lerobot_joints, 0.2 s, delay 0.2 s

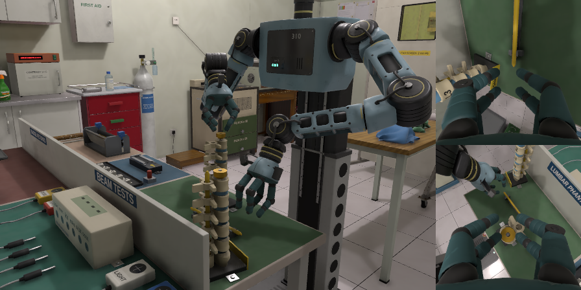R joints 18 21 -35 132 37 -92 88, 401 -8 264, 33 51 -80, 85 -52 1, 26, tips 19 -22 129, 19 20 129, -19 20 129, -19 -20 129. L joints 41 52 -78 112 23 -65 74, 471 191 88, 50 1 -87, -86 -4 -50, 25, tips 19 20 131, 19 -21 131, -19 -21 131, -19 21 131. Torso joints 817. Base. Camera 1064 781 484, -61 -74 -26, -77 64 0
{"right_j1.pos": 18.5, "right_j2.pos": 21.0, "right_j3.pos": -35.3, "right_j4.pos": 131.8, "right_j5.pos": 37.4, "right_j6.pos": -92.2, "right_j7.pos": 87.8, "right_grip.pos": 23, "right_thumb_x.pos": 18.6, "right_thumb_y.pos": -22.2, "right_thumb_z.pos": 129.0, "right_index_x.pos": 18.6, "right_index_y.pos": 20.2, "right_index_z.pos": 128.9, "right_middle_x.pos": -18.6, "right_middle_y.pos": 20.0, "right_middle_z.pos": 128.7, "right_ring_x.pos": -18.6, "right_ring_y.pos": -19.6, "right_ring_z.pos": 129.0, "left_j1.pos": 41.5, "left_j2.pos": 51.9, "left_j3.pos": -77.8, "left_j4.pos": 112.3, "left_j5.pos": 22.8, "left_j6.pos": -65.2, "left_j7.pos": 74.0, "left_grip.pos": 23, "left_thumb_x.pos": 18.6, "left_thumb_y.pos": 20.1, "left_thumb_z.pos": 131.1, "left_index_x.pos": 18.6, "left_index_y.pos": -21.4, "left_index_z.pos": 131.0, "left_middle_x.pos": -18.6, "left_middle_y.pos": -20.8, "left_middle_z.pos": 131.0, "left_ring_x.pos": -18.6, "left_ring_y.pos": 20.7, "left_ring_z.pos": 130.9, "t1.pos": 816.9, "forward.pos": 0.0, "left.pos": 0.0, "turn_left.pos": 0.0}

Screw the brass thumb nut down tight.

{"right_j1.pos": 39.7, "right_j2.pos": 22.8, "right_j3.pos": -41.3, "right_j4.pos": 114.8, "right_j5.pos": 62.9, "right_j6.pos": -103.1, "right_j7.pos": 49.5, "right_grip.pos": 35, "right_thumb_x.pos": 18.6, "right_thumb_y.pos": -27.7, "right_thumb_z.pos": 130.9, "right_index_x.pos": 18.6, "right_index_y.pos": 27.8, "right_index_z.pos": 131.0, "right_middle_x.pos": -18.6, "right_middle_y.pos": 27.6, "right_middle_z.pos": 130.8, "right_ring_x.pos": -18.6, "right_ring_y.pos": -27.2, "right_ring_z.pos": 131.1, "left_j1.pos": 41.1, "left_j2.pos": 51.7, "left_j3.pos": -78.0, "left_j4.pos": 111.8, "left_j5.pos": 22.4, "left_j6.pos": -64.7, "left_j7.pos": 74.1, "left_grip.pos": 14, "left_thumb_x.pos": 18.6, "left_thumb_y.pos": 16.3, "left_thumb_z.pos": 130.5, "left_index_x.pos": 18.6, "left_index_y.pos": -16.9, "left_index_z.pos": 130.2, "left_middle_x.pos": -18.6, "left_middle_y.pos": -15.7, "left_middle_z.pos": 130.4, "left_ring_x.pos": -18.6, "left_ring_y.pos": 16.1, "left_ring_z.pos": 130.3, "t1.pos": 816.9, "forward.pos": 0.0, "left.pos": -0.1, "turn_left.pos": 0.0}
